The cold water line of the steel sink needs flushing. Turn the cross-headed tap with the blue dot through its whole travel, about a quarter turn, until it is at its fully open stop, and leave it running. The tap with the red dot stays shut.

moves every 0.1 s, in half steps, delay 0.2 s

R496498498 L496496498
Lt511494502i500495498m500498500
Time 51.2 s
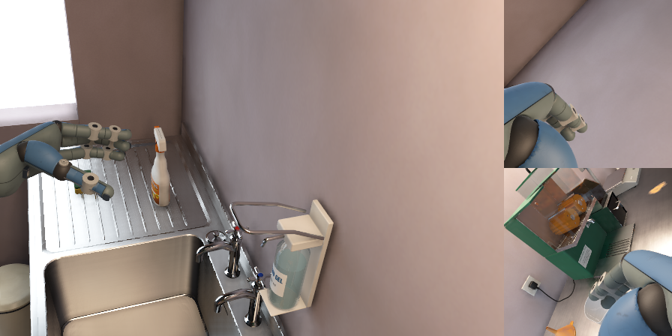C536 R413702338568537564557528423154t526483696i537667699m507668700r478668694e314591263 L448651447598520503503498400154t526517696i537333699m507332700r478331694e349567474

Lt559458501i503476489m500486498r499494498
Lt592411479i506455473m500464493r498481493
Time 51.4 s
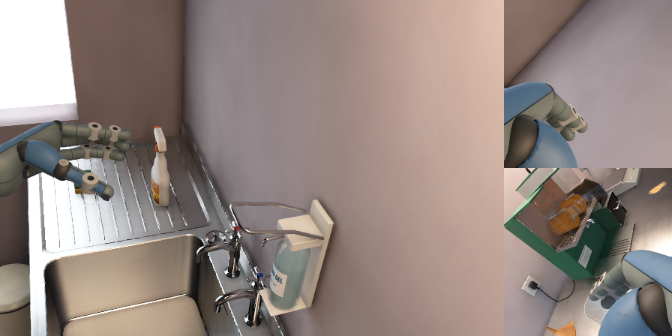C536 R413702338568537564557528423154t526483696i537667699m507668700r478668694e314591263 L448651447598520503503498400154t527517696i537333698m507332700r478331694e349567474

Lt580372447i509447461m501446481r494454477
Lt517364426i507464470m501443468r494454474
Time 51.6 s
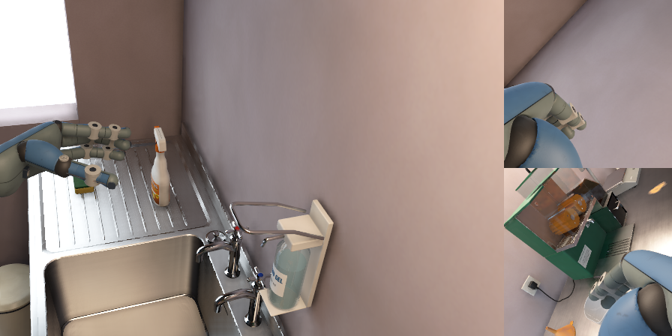C536 R413702338568537564557528423154t526483696i537667699m507668700r478668694e314591263 L448651447598520503503498400148t565495700i538320693m507323699r477328693e349567474

Lt473402441m501469479r494463473
Lt469454473i501491491m500484485r497486487
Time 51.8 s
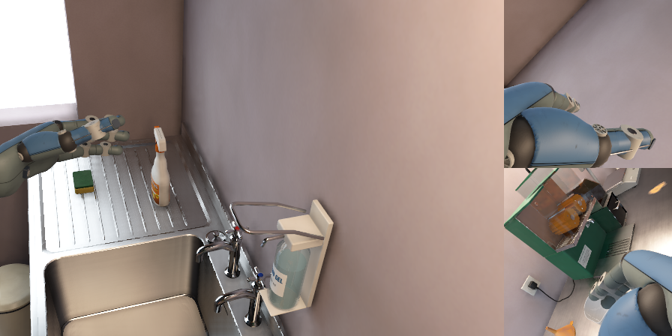C536 R413702338568537564557528423154t526483696i537667699m507668700r478668694e314591263 L448651447598520503504498400098t629409663i544287672m507284687r474297679e349567474

Lt484489496i499497496
Lt496513511i489532524m499534522r501518515
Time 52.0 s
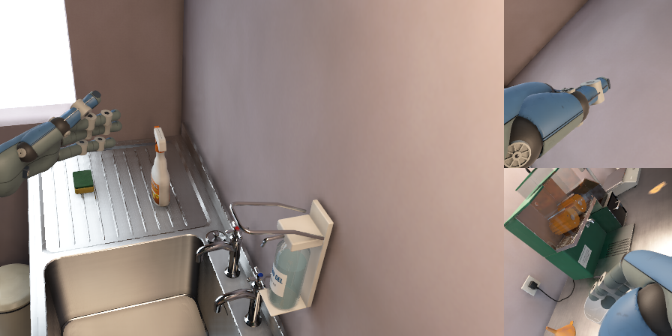C536 R413702338568537564557528423154t526483696i537667699m507668700r478668694e314591263 L447651447598520503504498400046t605343623i546280665m508263670r470275663e349567474

Lt488535520i485589542m499619526r504579532
Lt472557517i488625530m502660472r509642498
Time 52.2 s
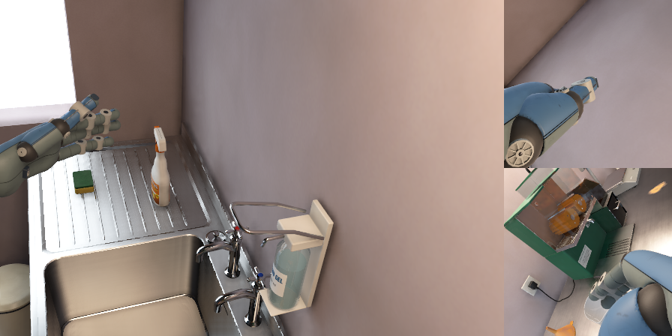C536 R413702338568537564557528423154t526483696i537667699m507668700r478668694e314591263 L448651447598520503503498400044t598340622i545280665m508260667r470275661e349567474

Lt452569499i496596509m504620431r510634436
Lt457555489i500548496m504549437r507576421
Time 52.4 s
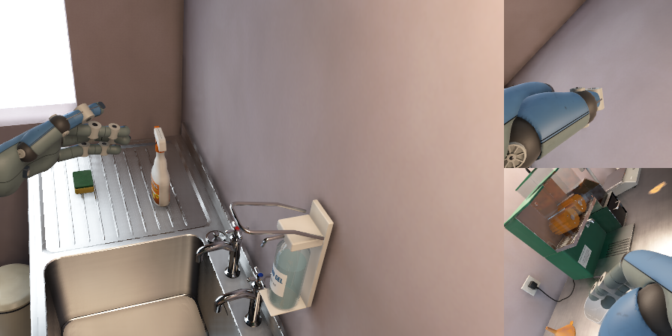C536 R413702338568537564557528423154t526483696i537667699m507668700r478668694e314591263 L448651447598520502503498400000t589362639i532343701m506344699r472327690e348567474

Lt473532490m501508476
Lt487511494m500503489
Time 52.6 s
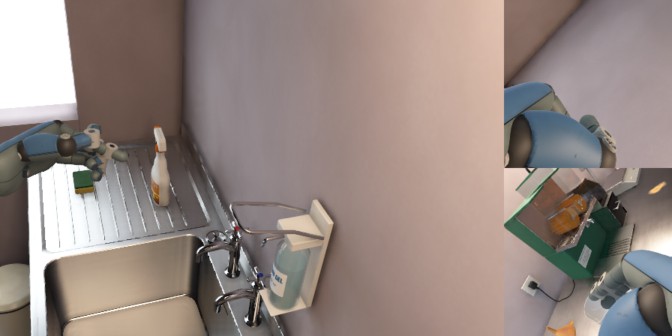C536 R413702338568537564557528423154t526483696i537667699m507668700r478668694e314591263 L448651447598520502503498400000t559405638i530409702m510426638r480430639e348567475

Lt496503497i501505499m500501492r500500492
L501504503502500501500t498503498i501505499
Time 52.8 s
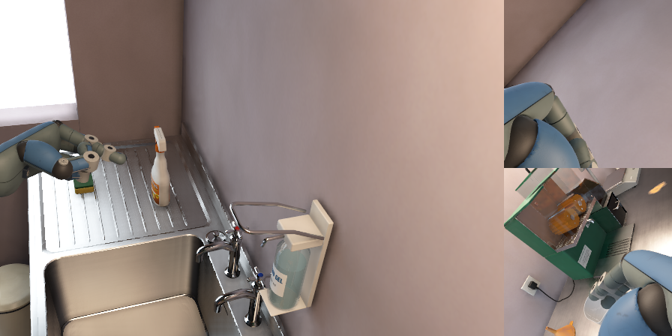C536 R413702338568537564557528423154t526483696i537667699m507668700r478668694e314591263 L448651447598520503503498400000t542427633i530413701m510429628r481436613e348567474

L509514509505502502500t498502498i501505499
L528536517515506505500t498501497i501504499
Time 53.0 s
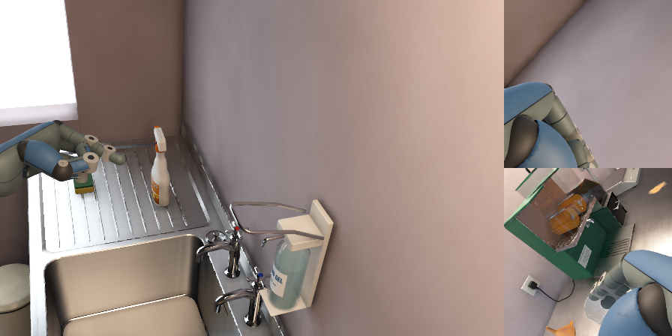C536 R413702338568537564557528423154t526483696i537667699m507668700r478668694e314591263 L448651447598520503503498400000t540428632i531416701m510430621r481436609e348567474

L545562527525512509500t498500498i501504499
L558582533531514514500i500503499
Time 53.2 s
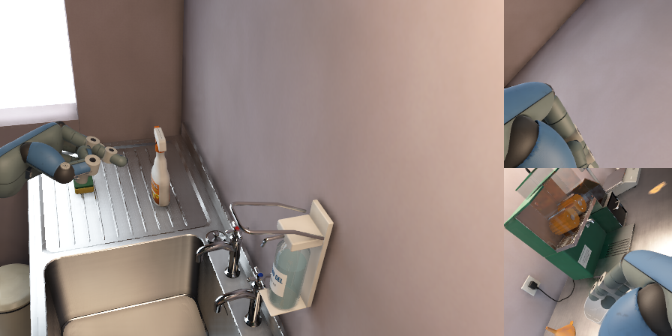C536 R413702338568537564557528423154t526483696i537667699m507668700r478668694e314591263 L449653448598521503502500400000t539430630i531419700m511430620r481435607e349567474

L560592532532516517500
L558594528532516517500
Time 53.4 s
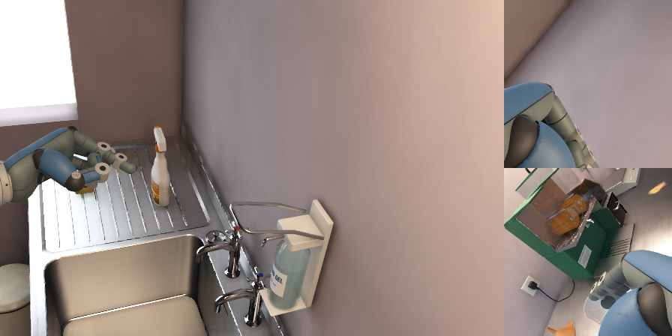C536 R413702338568537564557528423154t526483696i537667699m507668700r478668694e314591263 L454659451597524500498509400000t538430629i532421699m511430620r481435607e354569472

L555594525532514517500
L556594523534514517500i500501500
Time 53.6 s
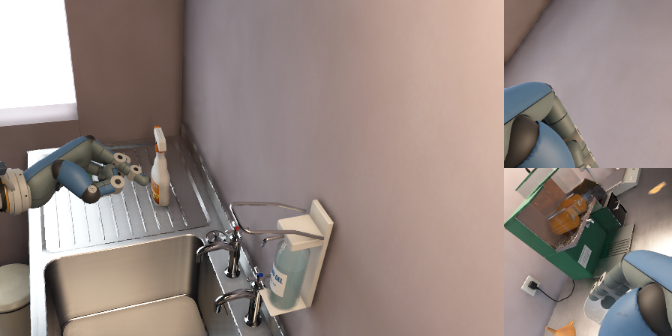C536 R413702338568537564557528423154t526483696i537667699m507668700r478668694e314591263 L460668453596529498492519402000t538430629i532423699m511430620r481435607e361572470

L556596521534514517500
L559596520534514517500i500501500
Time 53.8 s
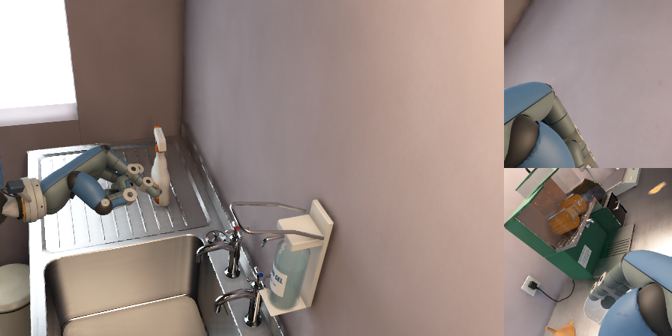C536 R413702338568537564557528423154t526483696i537667699m507668700r478668694e314591263 L466677456594534496486528405000t538430629i532423699m511430620r481435607e368575467

L557596519532514517500
L558596517532514517500
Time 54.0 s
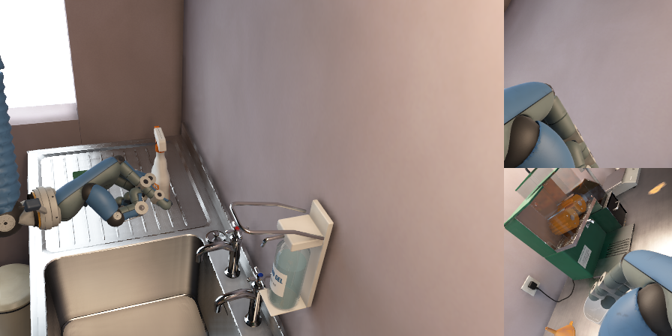C536 R413702338568537563557528423154t526483696i537667699m507668700r478668694e314591263 L471687457592539495480538410000t538430629i532423698m511430620r481435607e375580463

L559596515534514517500
L561596516534514517500
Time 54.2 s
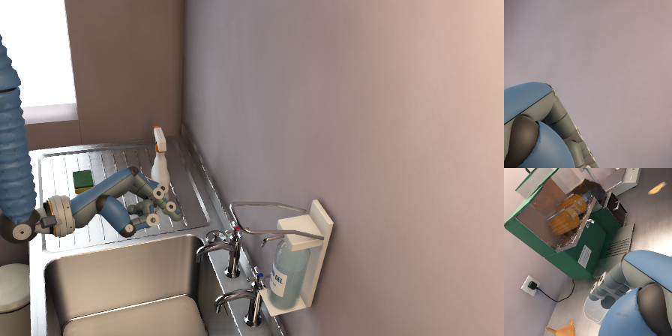C536 R413702338568537563557528423154t526483696i537667699m507668700r478668694e314591263 L477696459590544495473545415000t538430629i532423698m511430620r481435607e383585460

L563594515534514517500
L565592516534514517500
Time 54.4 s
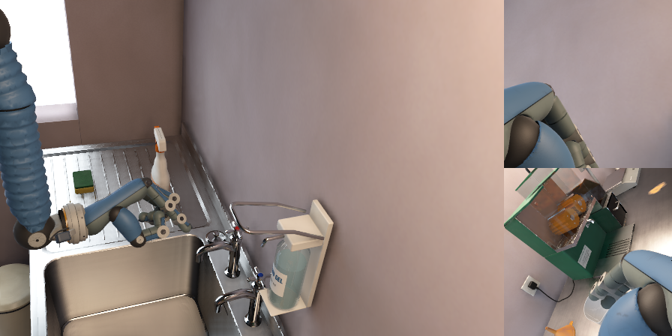C536 R413702338568537563557528423154t526483696i537667699m507668700r478668694e314591263 L483705461587548496467553422000t538430629i532423698m511430620r481435607e389592456

L569588518534516517500
L569580518530514516500
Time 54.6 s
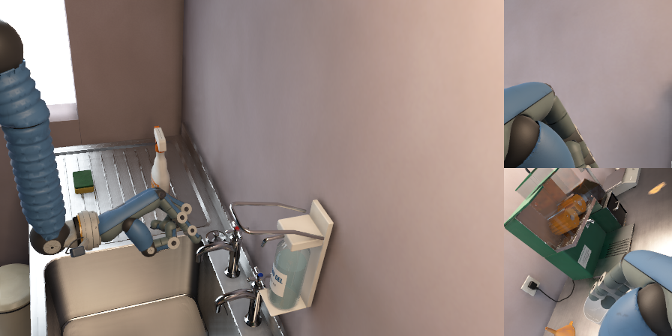C536 R413702338568537563557528423154t526483696i537667699m507668700r478668694e314591263 L489715462585553497461559429000t538430629i532423698m511430620r481435607e395598452

L566566519524510511500
L554546516516506507500
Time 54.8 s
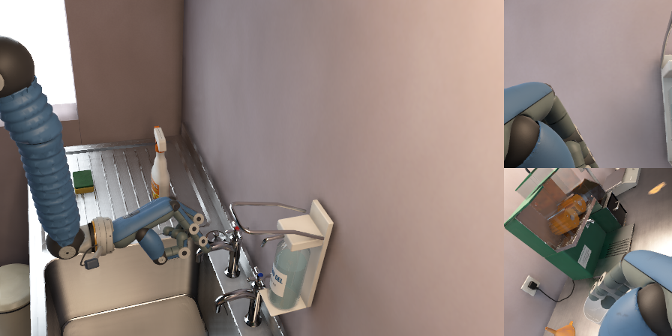C536 R413702338568537563557528423154t526483696i537667699m507668700r478668694e314591263 L495723464582558498454564438000t538430629i532423698m511430620r481435607e400605449

L540526514
L520508509
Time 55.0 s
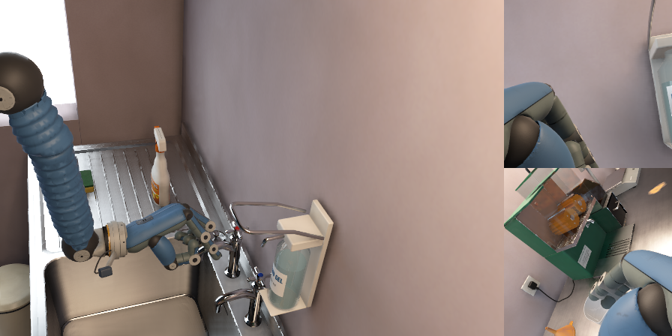C536 R413702338568537563557528423154t526483696i537667699m507668700r478668694e314591263 L502730466580560500450566444000t538430629i532423698m511430620r481435607e404611446

L507500503
hold
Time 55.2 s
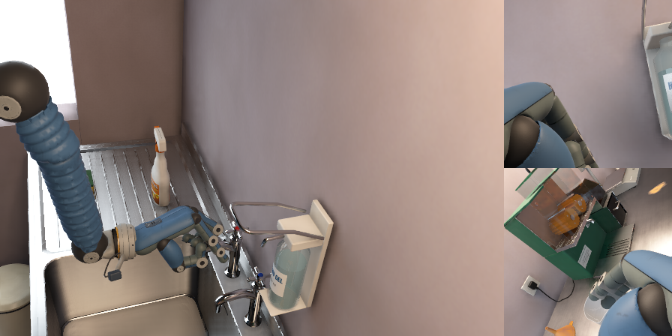C536 R413702338568537564557528423154t526483696i537667699m507668700r478668694e314591263 L505732467579561500449567446000t538430629i532423698m511430620r481435607e406615446

hold
hold
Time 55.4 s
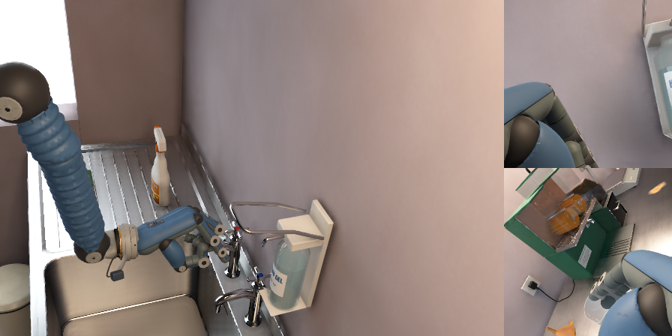C536 R413702338568537564557528423154t526483696i537667699m507668700r478668694e314591263 L506733468579561501449567446000t538430629i532423698m511430620r481435607e406615446

hold
hold
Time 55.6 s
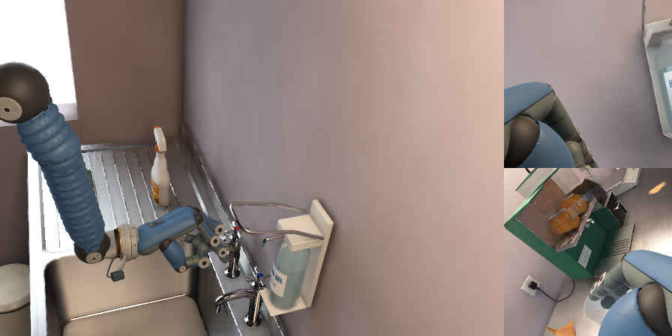C536 R413702338568537564557528423154t526483696i537667699m507668700r478668694e314591263 L506733467579561501449567446000t538430629i532423698m511430620r481435607e406615446

hold
L494492499
hold
L495492498
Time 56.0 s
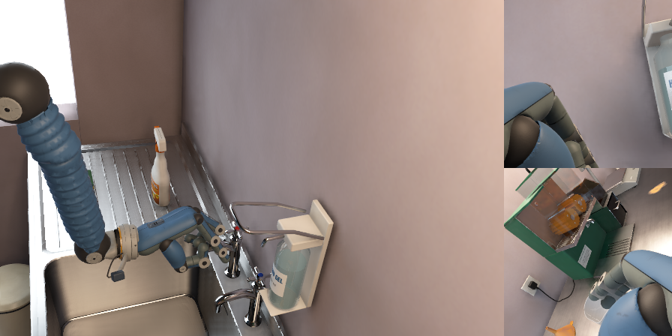C536 R413702338568537564557528423154t526483696i537667699m507668700r478668694e314591263 L506733467579561501449567446000t538430629i532423698m511430620r481435607e406615446

hold
L496496498
